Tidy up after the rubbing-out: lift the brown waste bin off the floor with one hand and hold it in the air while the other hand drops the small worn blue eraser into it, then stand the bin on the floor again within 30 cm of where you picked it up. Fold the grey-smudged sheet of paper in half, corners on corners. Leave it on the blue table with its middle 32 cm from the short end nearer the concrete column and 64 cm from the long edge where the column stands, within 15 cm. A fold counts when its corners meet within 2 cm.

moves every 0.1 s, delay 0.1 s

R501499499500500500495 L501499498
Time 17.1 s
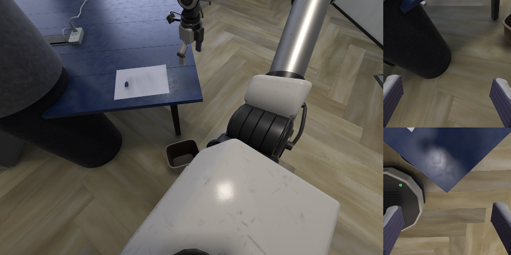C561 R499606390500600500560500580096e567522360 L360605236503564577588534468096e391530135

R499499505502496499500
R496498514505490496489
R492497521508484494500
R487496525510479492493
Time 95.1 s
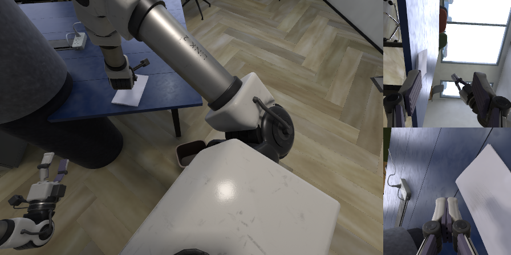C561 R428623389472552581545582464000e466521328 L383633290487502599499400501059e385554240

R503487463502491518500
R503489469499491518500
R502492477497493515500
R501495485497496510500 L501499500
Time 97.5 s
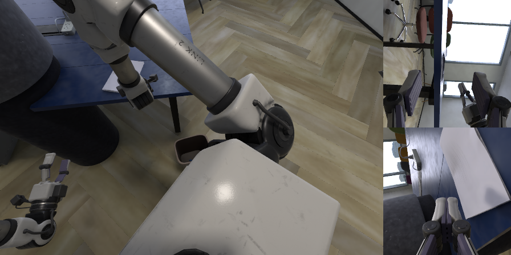C561 R430619373446538575522592469000e463519321 L383635291487501599499400501059e384555240

R501521500e500523501 L501521500e500523500
R501520500e500521500 L501519500e500521500
R501515499e502518498 L501515500e500517499
R501509499e502511498 L500509499
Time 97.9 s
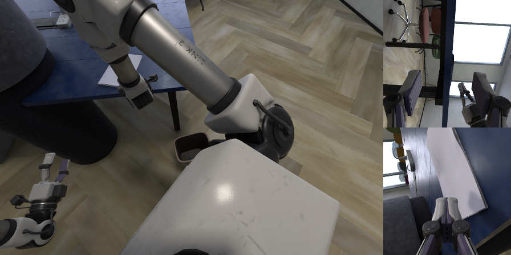C561 R430618373446538575522592469000e463518321 L383634291487501599499400501059e384554240

hold
hold
L501500500
hold
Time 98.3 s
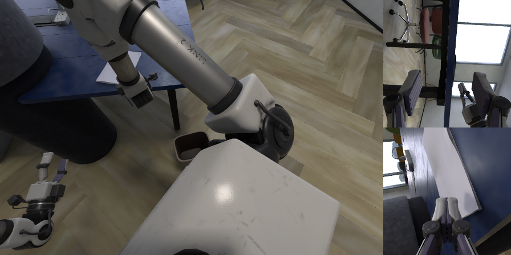C561 R430617373446538575522593469000e464518321 L382633290487501599499400501059e384554240

hold
R500503500
R500507500
R500509500
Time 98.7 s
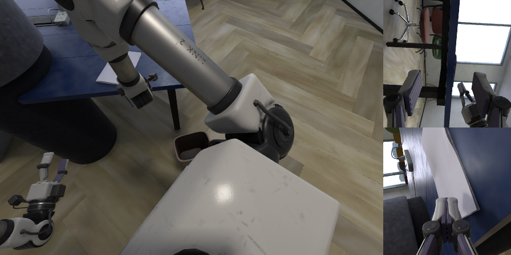C561 R429618373446538575522593469000e464519321 L382633291487501599499400501060e384554240

R500509500
R500509500
R499507501
R500504500
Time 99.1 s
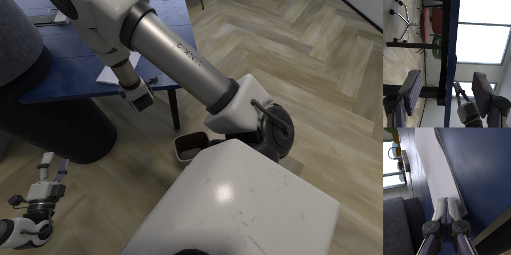C561 R429622373446538575522593469000e462523323 L382633291487501599499400501059e384554240

hold
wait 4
R500499500
hold
hold
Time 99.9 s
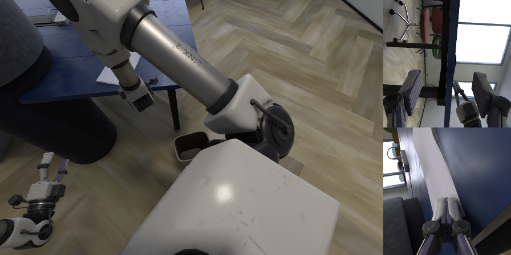C561 R429623373446538575522593469000e461524323 L382633291487501599499400501059e384554240

R501500500
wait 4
R501501500
hold
hold
R501502504
R501502512
R502502521
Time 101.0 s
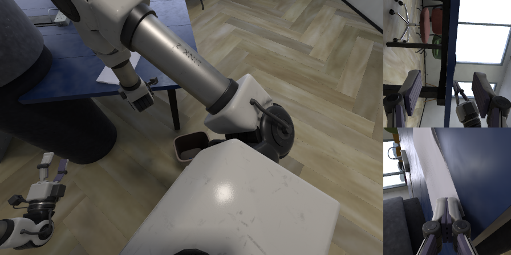C561 R429623374446538575522593470000e462524325 L382633291487501599499400501059e384554240

R503502528
R503502531
R503502532
R503502532
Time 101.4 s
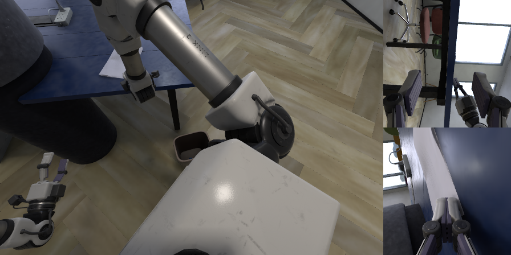C561 R429623385446537575522593470000e469525337 L382633291487501599499400501059e384554240

R503502532
R503502532
R503502532
R503502532
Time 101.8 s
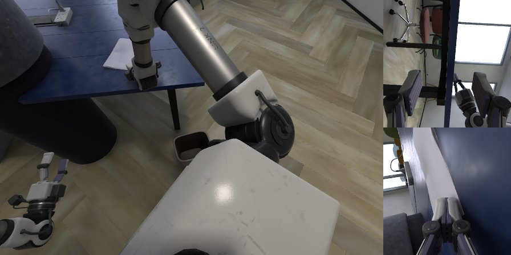C561 R430623398446537575522593470000e479527348 L382633291487501599499400501059e384554240

R503502533
R503502533
R503502532
R504502532500501500500
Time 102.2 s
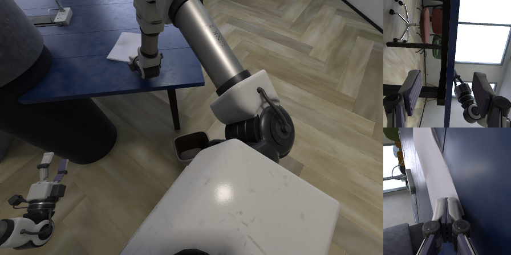C561 R430623412446537575522593470000e486530356 L382633291487501599499400501059e384554240

R504502531
R503502532
R503502532
R503502532
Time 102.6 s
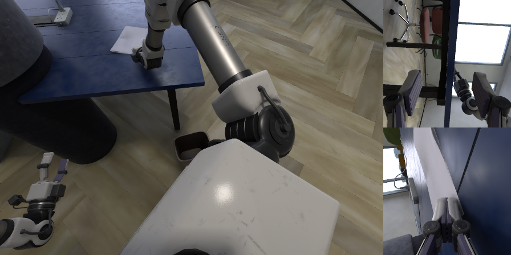C561 R431623426446537576521593470000e492534361 L382633291487501599499400501059e384554240

R503502532
R503502531
R503502532
R503502532
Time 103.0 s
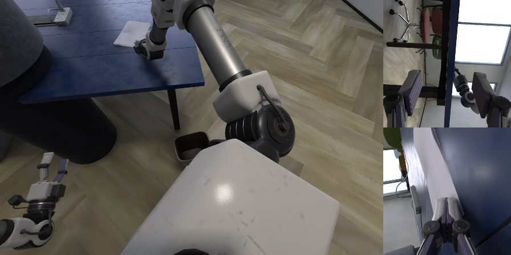C561 R432623440446537576521593470000e495539365 L382633291487501599499400501059e384554240

R503502531
R503502532
R503502532
R503502531
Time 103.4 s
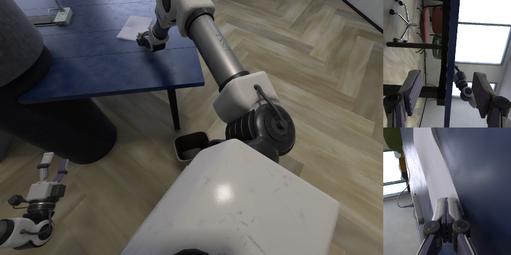C561 R433623454446537576521593470000e496547368 L382633291487501599499400501059e384554240

R503502531
R503502530
R503502529
R503502525
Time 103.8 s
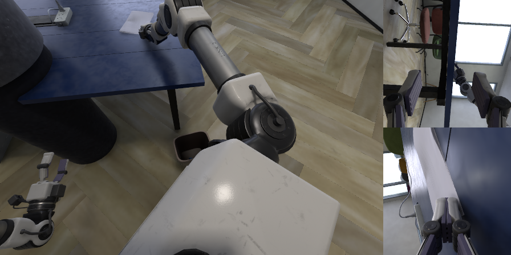C561 R433623468446537575522593470000e495558370 L382633291487502599499400501059e384554240

R503502521
R503502514500501499500
hold
R501502499500501500500
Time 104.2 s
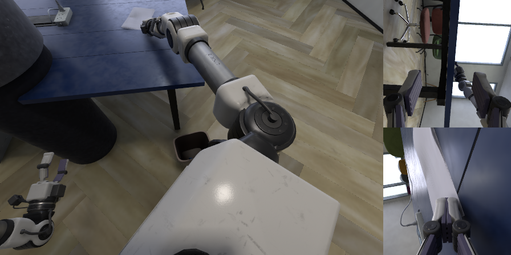C561 R434623477446538575522593469000e495572370 L382633291487502599499400501059e384554240

hold
hold
R502495496499500500500
R503491494498500501510
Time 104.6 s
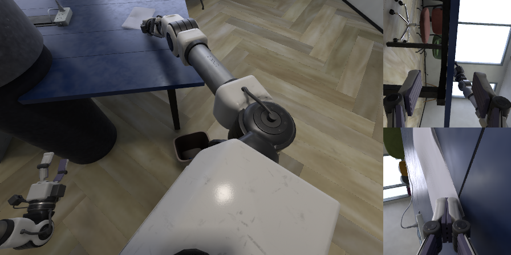C561 R434623478447538576521593469000e495573370 L382633291487501599499400501059e384554240

R504485490498500502507
R505481484498498503518
R506477478500495504500
R507475473502493505529
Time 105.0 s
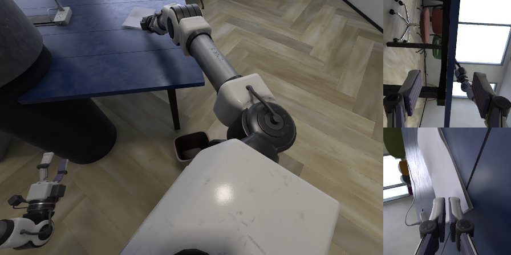C561 R435618475445538574519592467007e497562371 L382633290487501599499400501060e384554239

R509472471504494505500
R512470470506496505520
R514470468507499505500
R517471467508502504512
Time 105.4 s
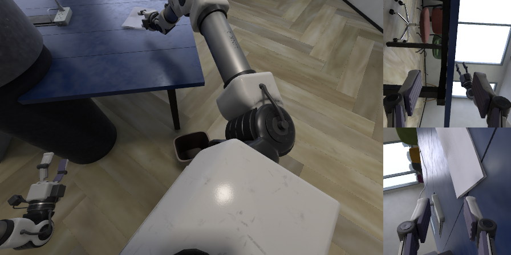C561 R439607464437530572515595474048e507543371 L382633290487501599499400501059e384554239

R519474467508504501500
R520477468507505499500
R518482472505505498500
R515487477503504497500
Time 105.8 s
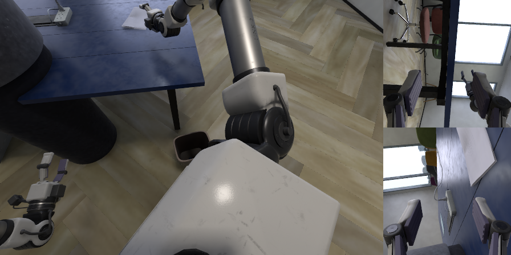C561 R447596450441520578511598484060e520529369 L382633290487501599499400501059e384554239

R508493487
R502497495
R500499499
hold
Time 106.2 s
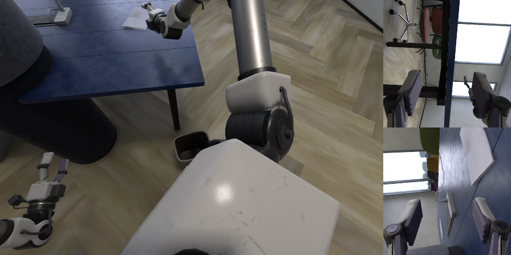C561 R451593444444519581513598486060e525525367 L382633290487501599499400501059e384554239

hold
hold
R500498498
R500497498
hold
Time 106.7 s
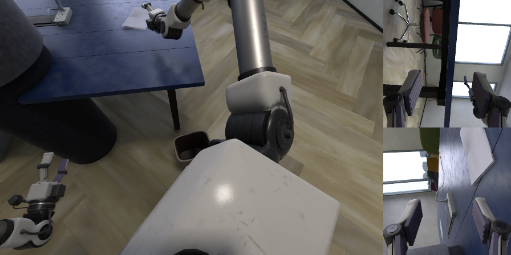C561 R451593444444519581513598486060e525525367 L382633290487502599499400501059e384554239

hold
hold
hold
hold
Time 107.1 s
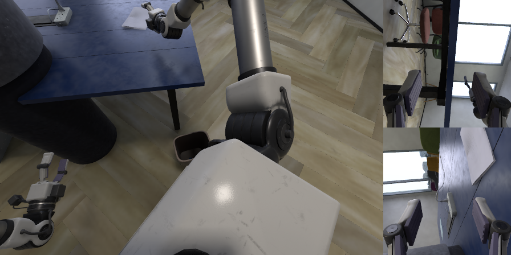C561 R451593444444519581513598486060e525525367 L382633290487502599499400501059e384554239

hold
hold
hold
hold
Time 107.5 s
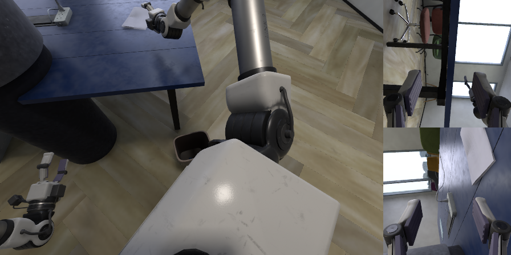C561 R451593444444519581513598486060e525525367 L382633290487502599499400501059e384554239

done
